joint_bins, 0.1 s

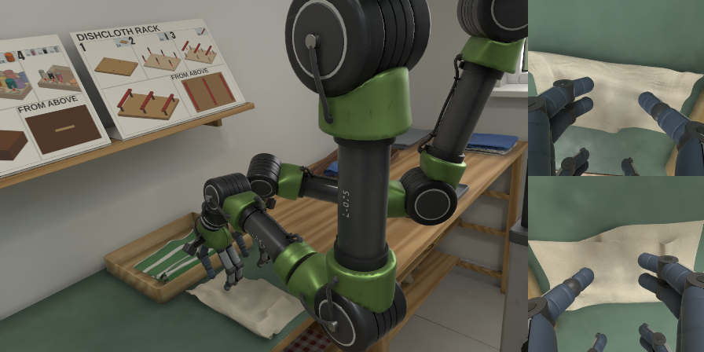R joints -41 13 95 -24 -76 -143, 502 82 102, 0 0 -100, -100 -4 0, 45, tips 0 -32 146, 12 31 147, -12 31 147. L joints -6 -3 115 -8 -73 -169, 497 189 101, 0 0 -100, 100 9 0, 46, tips 0 32 146, 12 -31 147, -12 -31 147. Torso joints 667. Base. Camera -198 627 635, 71 -62 -35, -69 -72 -12

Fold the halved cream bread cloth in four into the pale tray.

128 127 125 127 132 130 91 128 128 128 128 128 128 128 128 128 128 127 125 128 132 128 93 128 128 128 128 128 128 128 128 128 128 128 128 128
